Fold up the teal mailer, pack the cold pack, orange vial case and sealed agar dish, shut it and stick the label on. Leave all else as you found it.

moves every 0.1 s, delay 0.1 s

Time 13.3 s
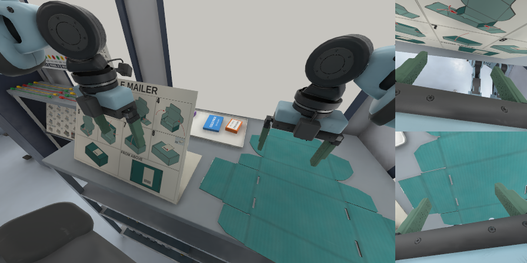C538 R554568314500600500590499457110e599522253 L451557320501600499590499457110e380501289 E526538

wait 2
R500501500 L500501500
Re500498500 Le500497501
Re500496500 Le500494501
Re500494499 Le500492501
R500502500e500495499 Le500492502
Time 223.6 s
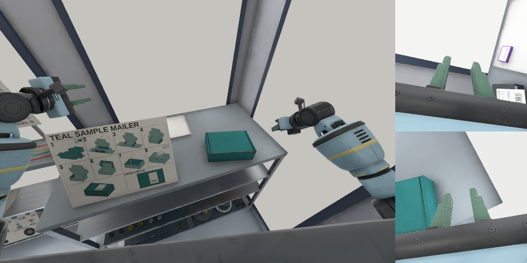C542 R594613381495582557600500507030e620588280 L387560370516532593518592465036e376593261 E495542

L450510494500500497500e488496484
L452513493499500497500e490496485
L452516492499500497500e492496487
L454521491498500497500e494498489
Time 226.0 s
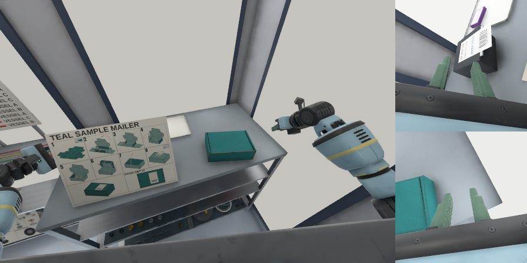C542 R594614382495582557600500507030e620588280 L356620358537523590528590465036e384608249 E495542

L516522503505505502500
L516520505504504502500
L515515508503502501500
L514512509
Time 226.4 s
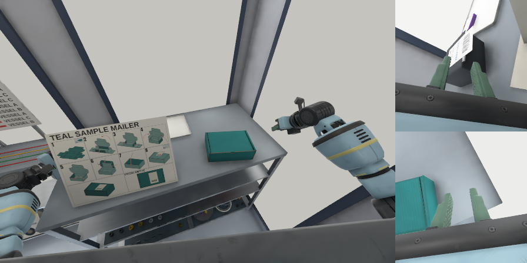C542 R594614382495582557600500507030e620588280 L363629361542518589524592470036e389610252 E495542

L508506506501500501500
L503502502
hold
hold
L504501504
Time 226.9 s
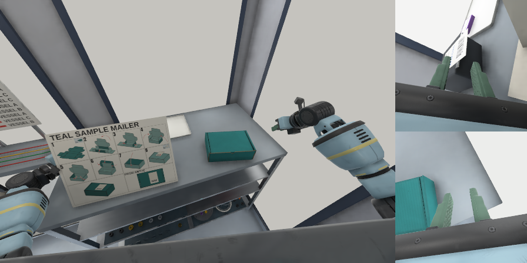C542 R594614382495582557600500507030e620588280 L365630362542517589523593471036e390611253 E495542

L508500508
L509500509
L509500509
L509500509
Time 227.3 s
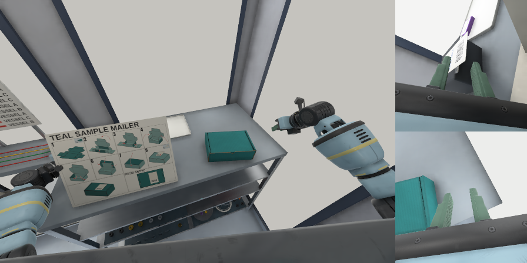C542 R594614382495582557600500507030e620588280 L368630366542518589523593471036e392611255 E495542

L509499508
L505500505
hold
hold
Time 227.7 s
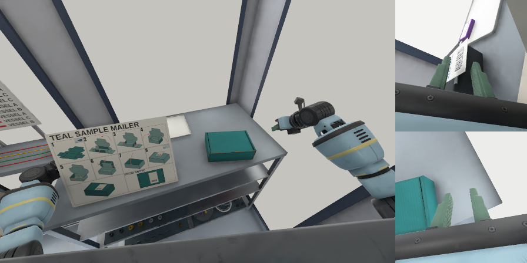C542 R594614382495582557600500507030e620588280 L371630368542518589523593471036e393611257 E495542

L500500499
hold
L500500500500499500494
hold
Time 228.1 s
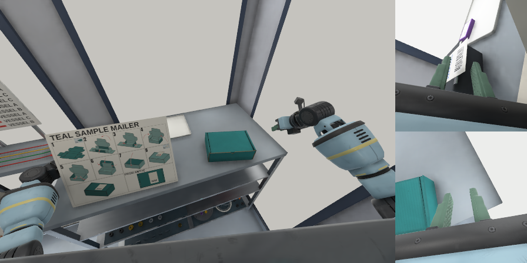C542 R594614382495582557600500507030e620588280 L371630368541518589524593471030e393611257 E495542

L500500500500500500494
hold
L500500500500500500494
hold
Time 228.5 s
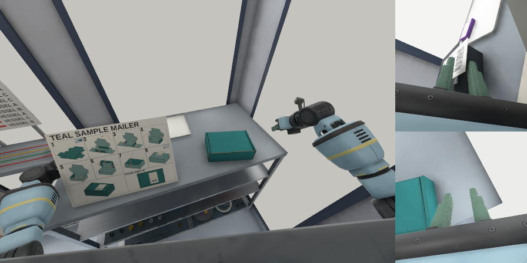C542 R594614382495582557600500507030e620588280 L371630368541518589523593471018e393611257 E495542

L500500500500500500494
hold
L500500500500500500496
hold
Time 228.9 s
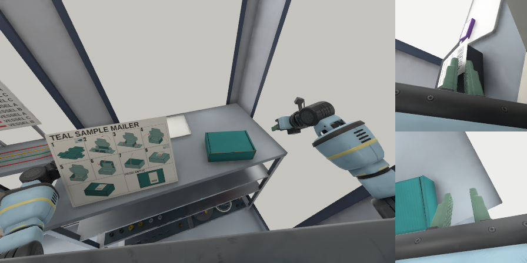C542 R594614382495582557600500507030e620588280 L371630368541517589523593471006e393611257 E495542

L500501500500500500497
hold
L501507499
L500500500
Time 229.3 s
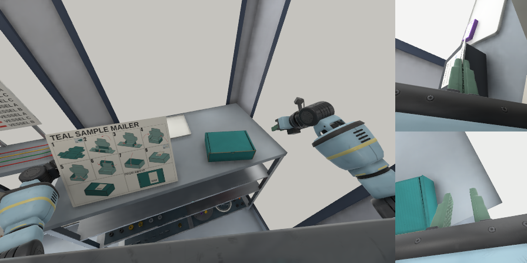C542 R594614382495582557600500507030e620588280 L370628369541516590523593473001e393611257 E495542

L499492502
L496483504
L493474506
L489471506499500500500
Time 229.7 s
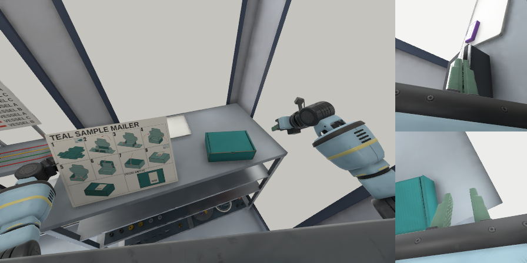C542 R594613382495582557600500507030e620588280 L369622370541517589523593471000e391609257 E495542

L486468505
L481464501
L478461499
L480466498500500501500
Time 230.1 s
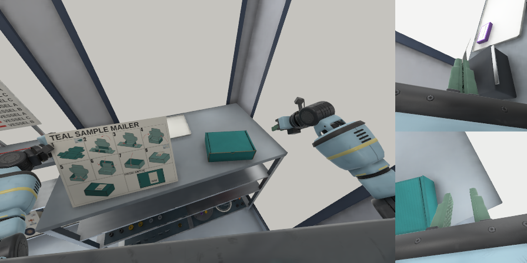C542 R594614382495582557600500507030e620588280 L361607370542518589524593470000e384603259 E495542

L485476498
L491487499
hold
hold
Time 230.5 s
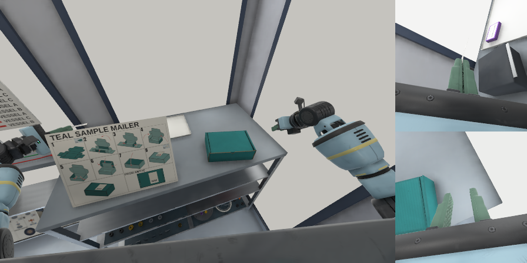C542 R594614382495582557600500507030e620588280 L357600370542518589523593470000e381599260 E495542

hold
R500500500500500500494 L493489498500501501500
L486477497499501502500
R500499500500500500493 L483464495499501503500
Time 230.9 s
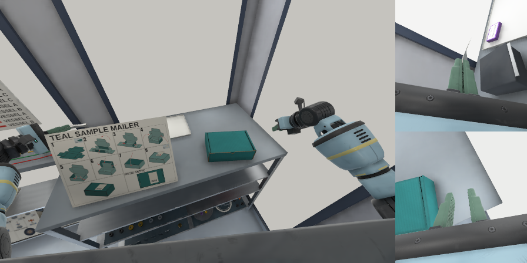C542 R594613382495582557600500507018e620588280 L353593369542520588521593469000e379596261 E495542

R500500500 L486459493498502503500
L494453492498503501500
L506453492498503500500
L520457492499503499500
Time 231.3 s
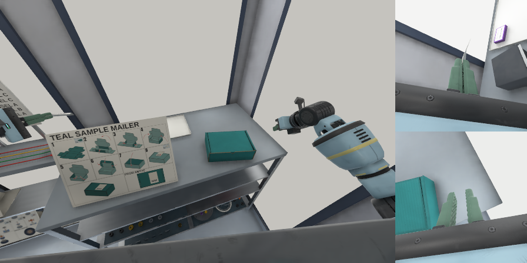C542 R594614382495582557600500507017e620588280 L353573365545523586518592466000e373588261 E495542

L531462492500503499500
L540471492500504499500
L546479493500504499500
L550487494500504499500
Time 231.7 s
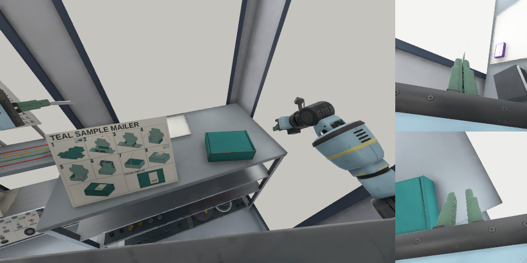C542 R594614382495582557600500507017e620588280 L368562363549523584517592465000e373590259 E495542

L552492494500505499500e505512494
L553495494500505499500
L552496494500504499500
L552497494500504499500
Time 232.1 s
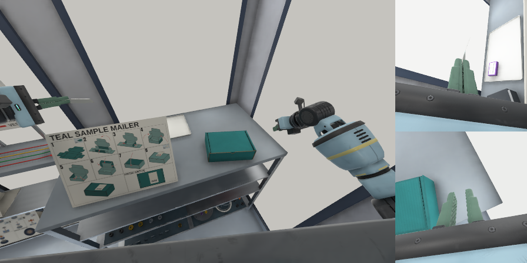C542 R594613382495582557600500507017e620588280 L391560360555523581516592463000e376595257 E495542

L552496494500505499500
L552497495500505499500
L553497495500505500500
L553498495500505500500
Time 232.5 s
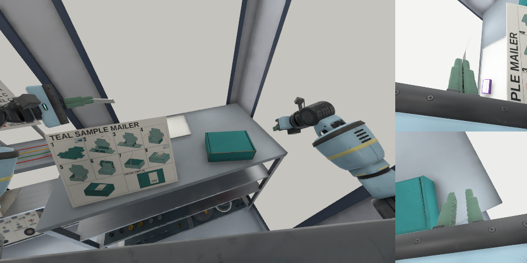C542 R594613382495582557600500507017e620588280 L414559358560523577514591462000e380599259 E495542

L552498496500504499500
L552499497500504499500e518508514
L552500497501505500500e520508516
L552501498500505500500e521507516
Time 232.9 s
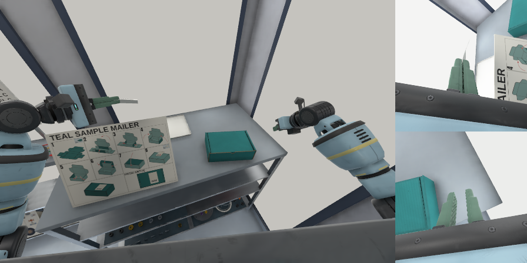C542 R594613382495582557600500507017e620588280 L437558357565522573512591461000e387602265 E495542

L553501498500504499500
L552501498500504499500
L553503498500505500500
L552503498500505500500
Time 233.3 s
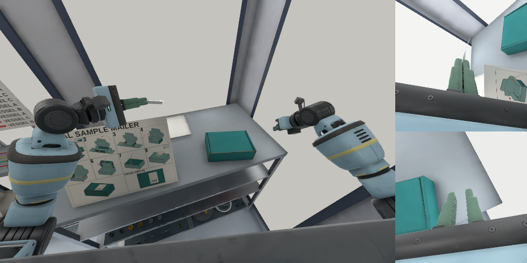C542 R594614382495582557600500507017e620588280 L460559356570522568510591460000e397604272 E495542

L552505498500504500500e530506515
L551507499500504500500e532506513
L551509500499504499500e532505511
L550511502499504499500e531505509
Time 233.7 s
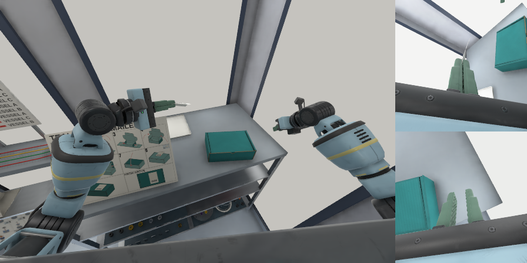C542 R594613382495582557600500507017e620588280 L483562356574522563507591459000e411606278 E495542

L549515503500505500500e531505507
L547519506500505500500
R498500501499499500500 L545521508500504500500
R490501506495495499500 L544525509500503500500
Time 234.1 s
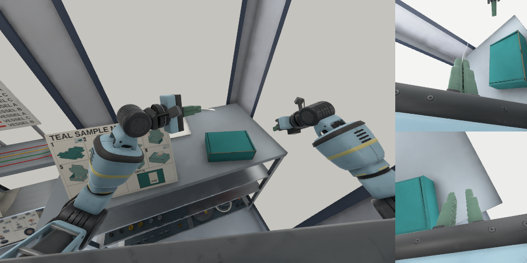C542 R594614382495582556600500508017e620588280 L504570359578523558505591458000e423607281 E495542

R480502512490491497500 L544527511499504499500
R476502515487488497500 L541528512499504499500e528501502
R475502514487488497500 L539529513500504500500e527500502
R476502513488488497500 L537533514500503500500
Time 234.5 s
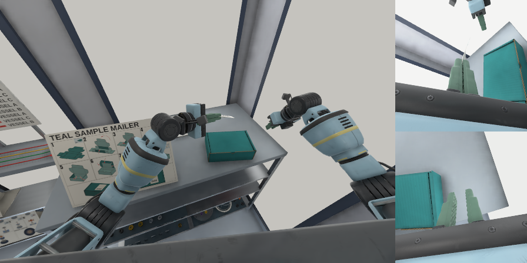C542 R585615387491591540597499524017e610584293 L523582364582522553503590457000e435608282 E495542

R476501513488488497500 L534535515499503499500
R480500512489490497500 L527539517498503498500
R484501509492493497500 L520542518
R492501504496496498500 L514538516499501499500e516496502
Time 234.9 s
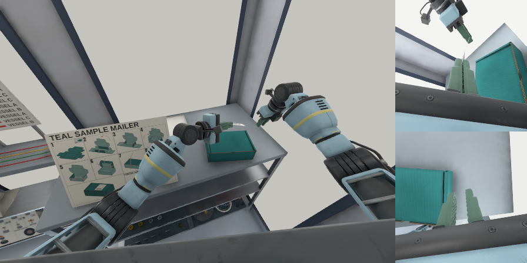C542 R575615392490597523592500539017e597578305 L536601372584522549503590456000e444605284 E495542

R498500501 L510529512499501499500e515496501
L505516506
hold
L498501501
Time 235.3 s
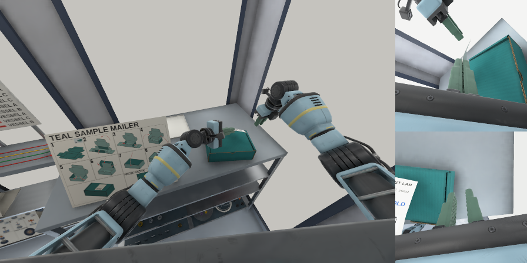C542 R575615392491597523592500539017e596577306 L538607374585521549504589455000e447604285 E495542

hold
R498501500 L500501500
R489503502499498500500 L501507500498500500500
R478506505498496500500 L501513499497500500500
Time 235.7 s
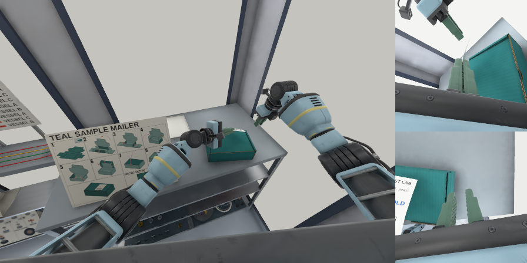C542 R573616393490597522591500540017e595577307 L538608374585522548504589454000e448604285 E495542

R466508506497494499500 L501517499497499499500
R458509505497493498500 L501518499497499499500
R455509503497492498500 L501516499496500500500
R456510500497493498500 L500514498495500500500
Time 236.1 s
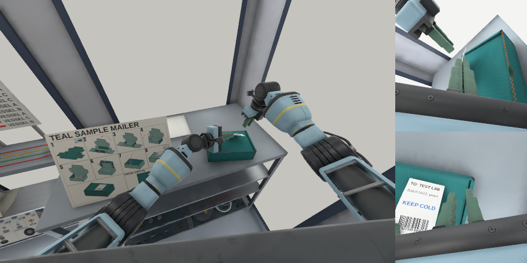C542 R556620395490598517587500550017e582576312 L538616374585523548505586449000e449605283 E495542

R460515499498496499500 L500513497494500500500
R466521498 L500512497494500500500
R480525499 L500507498496500500500
R494525499 L500503499
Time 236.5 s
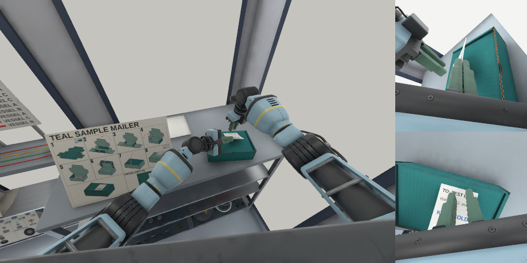C542 R542628394491599514585500553017e572578313 L538620373585527546505582443000e450606283 E495542

R500520500
R501514500
R501510500
hold
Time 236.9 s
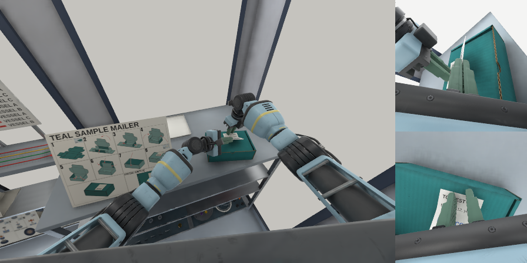C542 R542632394490598515585501553017e571579313 L538621373584528546505582443000e450605283 E495542

hold
L500500501500500500500
hold
R501509500
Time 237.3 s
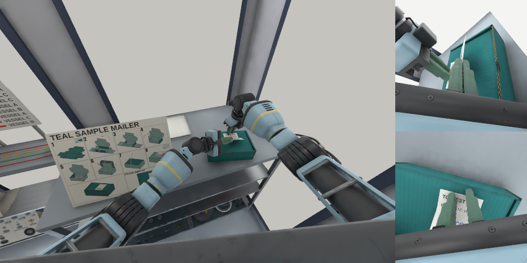C542 R542632394491598515585500553017e571579313 L538622373584528546505581442000e450605283 E495542

hold
hold
L500501501500500500500
hold
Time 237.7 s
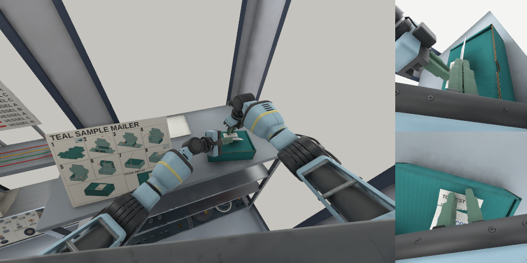C542 R542632394491598515585500553017e571579313 L538622373584528546505581442000e450605283 E495542

hold
hold
hold
L500500502500500500514
hold
